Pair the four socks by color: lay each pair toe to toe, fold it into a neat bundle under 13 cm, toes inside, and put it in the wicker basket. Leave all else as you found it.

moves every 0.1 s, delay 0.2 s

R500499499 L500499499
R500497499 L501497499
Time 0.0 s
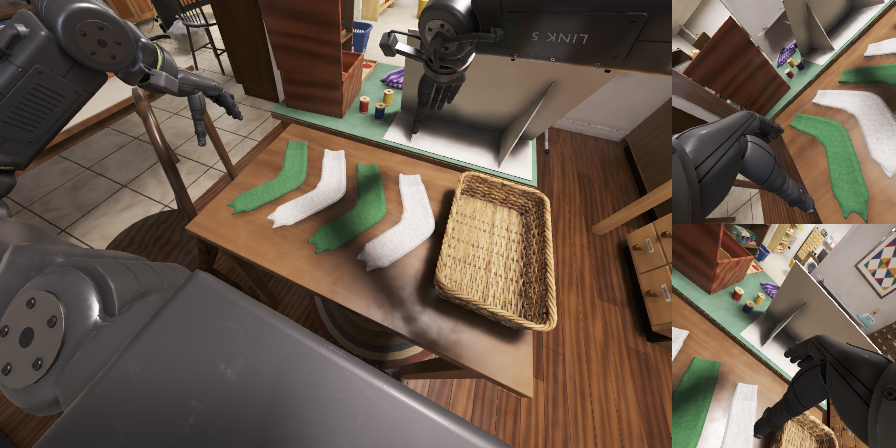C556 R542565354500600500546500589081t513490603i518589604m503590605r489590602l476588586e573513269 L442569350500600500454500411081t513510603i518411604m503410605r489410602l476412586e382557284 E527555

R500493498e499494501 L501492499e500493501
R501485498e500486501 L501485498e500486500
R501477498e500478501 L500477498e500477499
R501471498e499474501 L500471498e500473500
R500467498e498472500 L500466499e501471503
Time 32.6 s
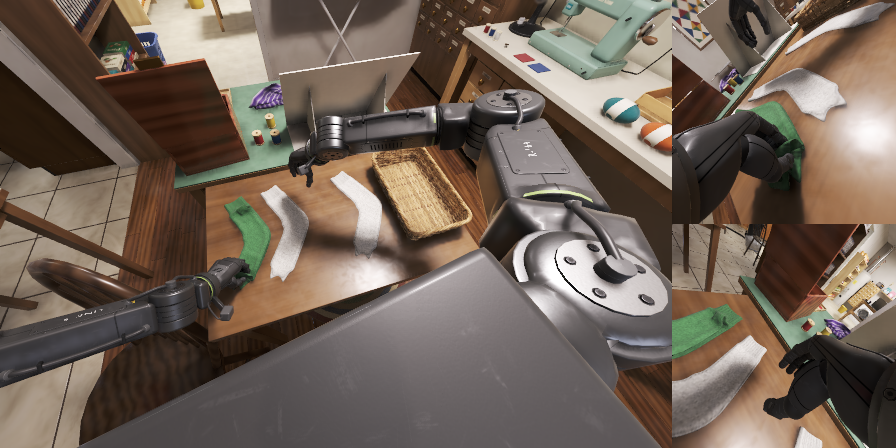C560 R475625357492599493431500573044t512511604i518567606m503568605r490568602l477569592e567564328 L438652293506600505478506403001t514462601i517449604m503449603r490451602l477449592e376570231 E475559

L500501502l500501500
Lt501488495
Lr500501500
Li499512496m500504499
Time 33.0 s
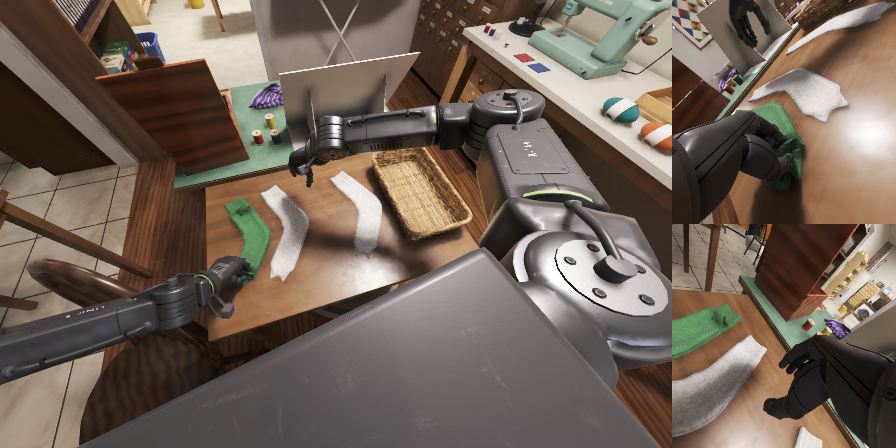C560 R475626357492599493431500573044t512511604i518567606m503568605r490568602l477569592e567564328 L438652294506600505478506403001t514463601i518449604m503450604r490452602l476450592e377570232 E475559

L500501501l500501500
hold
Lt501487494r500501500
Li499513496m501504499
hold
Ll501501500
Lt501486494m500505499r500501500
L500500501500499500500i500513495
L500494504498497499500l500501500
L500487509496494499500t501485493m500505498r500501500
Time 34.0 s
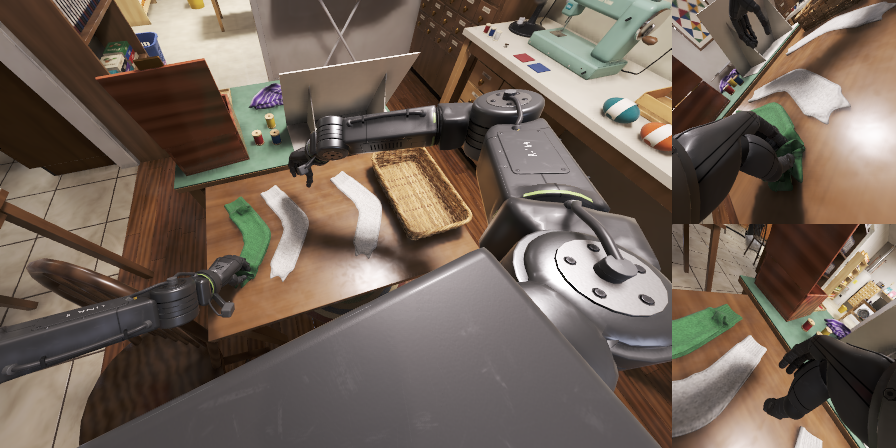C560 R475626357492599493431500573044t512511604i518567606m503568605r490568602l477569592e567564328 L438651294506600505478506403000t514463601i517450605m504451604r490454602l477453592e377570233 E475559

L499477516493490498500i499514495l500501500
L499471523491488498500r500501500
L499471530490486497500e507472532
L499475535490486497500t501484493r500501500l500501500
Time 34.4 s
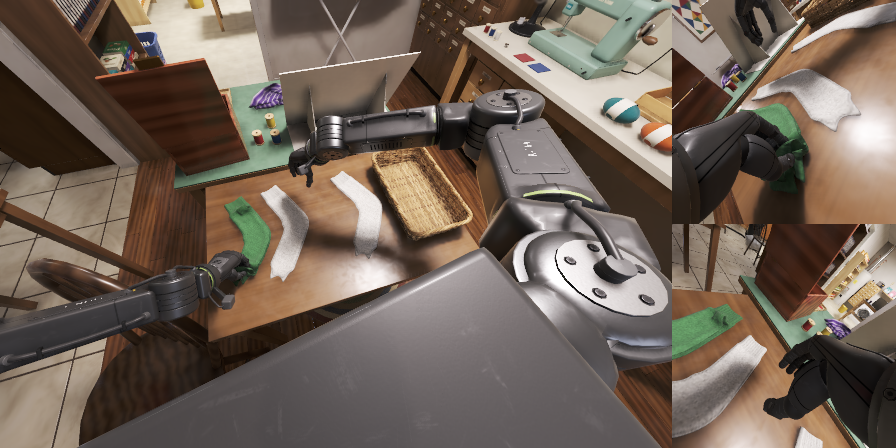C560 R475626356493599493431500573044t512511604i518567606m503568605r490568602l477569592e567564328 L438648297507600502484503401000t514463602i519450606m503451605r490455602l477454592e377567235 E475559

L498481540490486496500
L497488542490486496500m501506498
L497497543490485496500i498515494r500501500
L498505541490485496500t501483492e523496537
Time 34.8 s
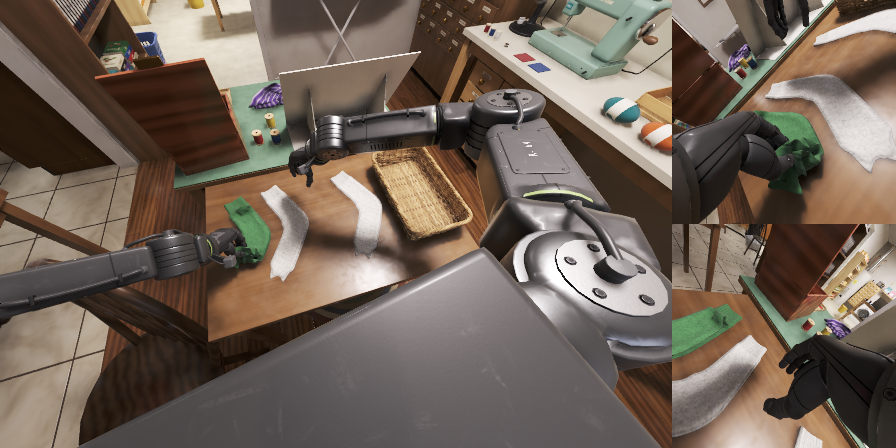C560 R475625356493599493431500573044t512511604i518567606m503568605r490568602l477569592e567564328 L437639308512599491500491400000t514463602i519450606m503451605r490456602l477454592e380559246 E475559

L498513535490485497500r500501500l500501500
L498517528491487498500m500507497
L499518520493489498500
R500499499 L499515513495492499500
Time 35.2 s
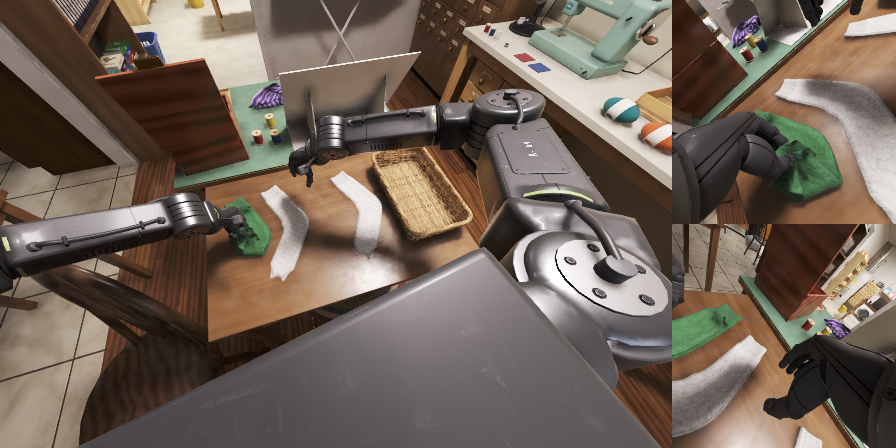C560 R475625356493599493431500573044t512511604i518567606m503568605r490568602l477569592e567564328 L437639320518597483514480403000t513463602i518450606m504451605r490456602l477455592e387557258 E475559

L500509506498495499500
L500504502
hold
hold
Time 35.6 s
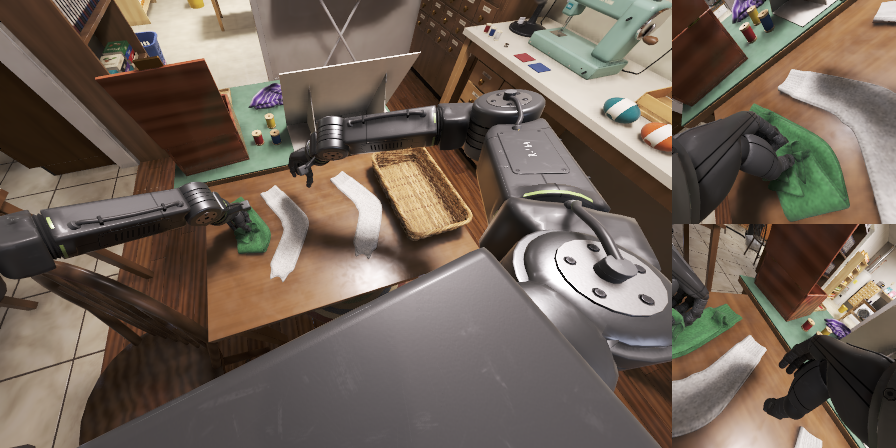C560 R475626356492599493431500573044t512511604i518567606m503568605r490568602l477569592e567564328 L436646327523594476526471408000t513463602i518450606m504451605r490457602l477456592e392560263 E475559

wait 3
R499500498 L499499498
hold
L499499498
hold
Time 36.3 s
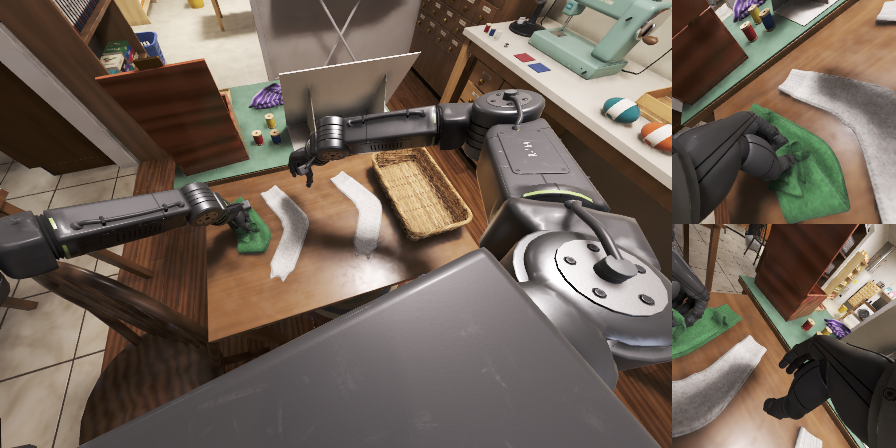C560 R475626356492599493431500573044t512511604i518567606m503568605r490568602l477569592e567564328 L436646328523595477527471408000t513463602i518450606m504451605r490457602l477456592e392561263 E475559

R500499499
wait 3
L499499501t502485493i499514495m500506497l500499500
L499499502t501494497i500508497m500503498r500497500l500496500
L499499504t500510501i500497499m500495499r500490500l499490500
L499499504502500501500t500509502i500499499m500498500r500493500l500493500
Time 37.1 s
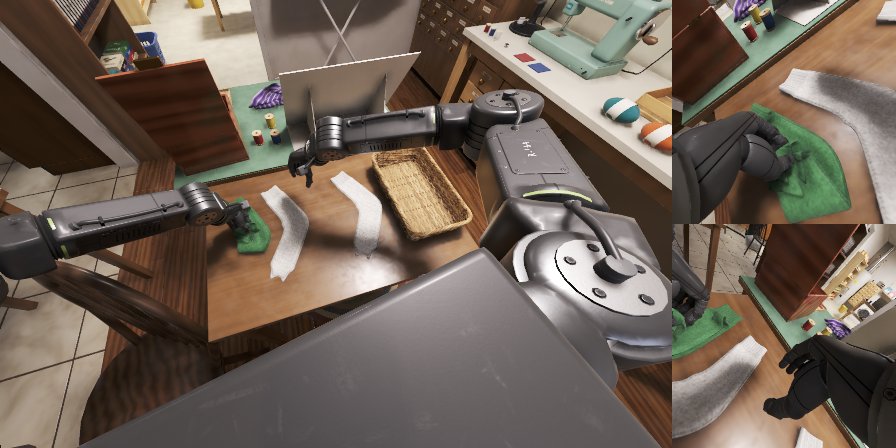C560 R475626356492599493431500573044t512511604i518567606m503568605r490568602l477569592e567564328 L436646328523595477527471408000t513463602i517450606m503451605r490457602l477455592e392561263 E475559

L498501505506499502500t499515502i500493500m500493500r500492500l500492500
L497503507511499504500t499515501i500489500m500489500r500492500l499488500
L496503513510499503500t500515500i500487500m500487500r500487500l500487500
L494502519508499502500t500509500r500488500l501490500
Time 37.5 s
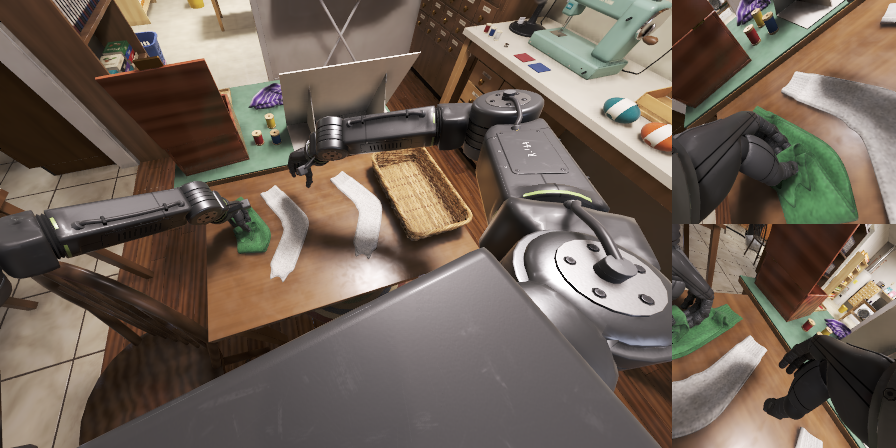C560 R475626356492599493431500573044t512511604i518567606m503568605r490568602l477569592e567564328 L435646330522596481527475407017t513475604i518446605m503446605r490447602l476445592e392561263 E475559

L492500525l501494499e511502512
L491499526503500501500
L492493525503500501500
R499499499 L493485521504500500500
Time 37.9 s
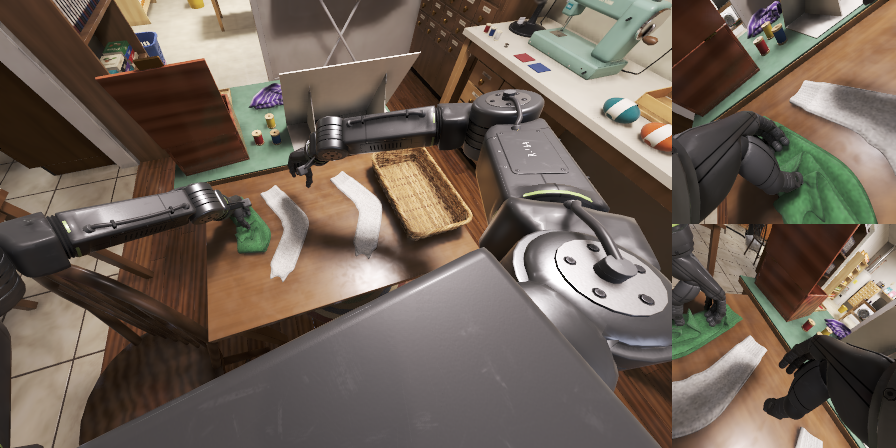C560 R475626356492599493431500573044t512511604i518567606m503568605r490568602l477569592e567564328 L433647337520597489529483406039t512487604i517435605m503435605r490434602l477433592e393563264 E475559

R492500498 L493473512506500499500
R483501497e481500505 L492465502507500499500
R470502495501500499500 L485463489506503499500
R458503494 L477466480505505501500e475478473
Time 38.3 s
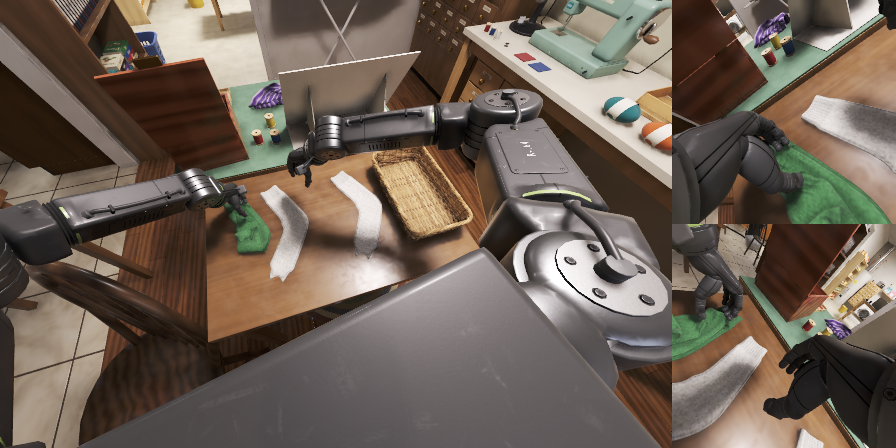C560 R474625356492599493431500573044t512511604i518567606m503568605r490568602l477569592e566564328 L430641344520598494529488405039t512487604i517435605m503435605r490434602l477432591e395561266 E475559

R450504493 L468472472503508502500e473477467
R447505493501500499500 L464477468502509503500e474479463
R446504493 L462479466502510503500e475480459
R446505493502500499500 L462480466502510503500
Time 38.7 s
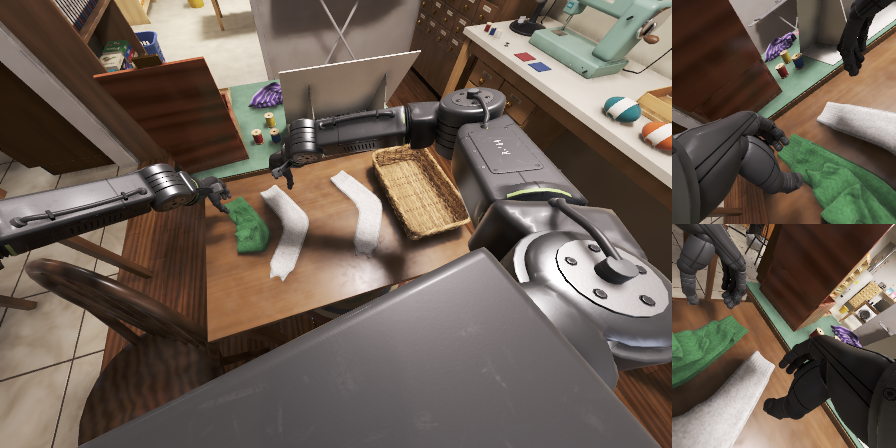C560 R460626355494600493431500573044t512511604i518567606m503568605r490568602l477569592e555565330 L422630338518598498523494403039t512487604i517435605m503435605r490434602l477432591e387554258 E475559

R446505493 L462480466502510504500
R446505493502500500500e443507489 L462480466502510504500
R446505494502500500500e443506485 L463481467502509504500
R446505494e441504481 L466483469502509503500e488497457
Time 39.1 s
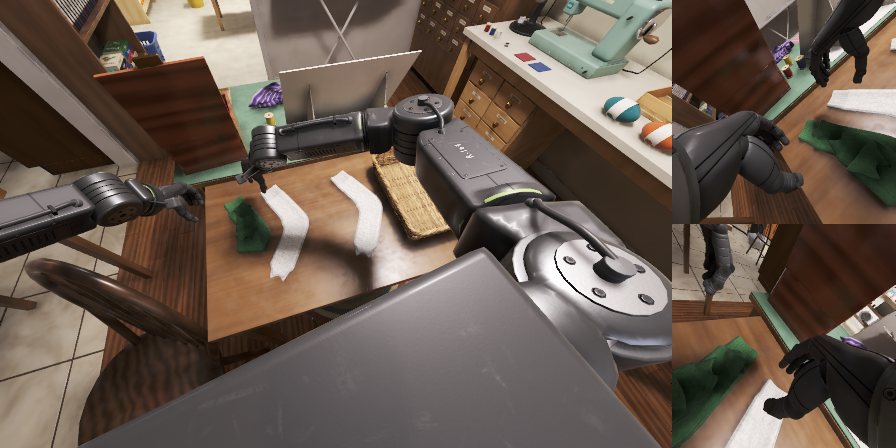C560 R442628353495600494431501572044t512511604i518567606m503568605r490568602l477569592e536567330 L409623327514599499511498401039t512487604i517435605m503435605r490434602l477432591e379547243 E475559

R448508493502500500500 L473486475501507502500e491503465
R453510494 L480489482501505502500
R468514496 L489493490
R483515498501500500500 L496496495500501501500
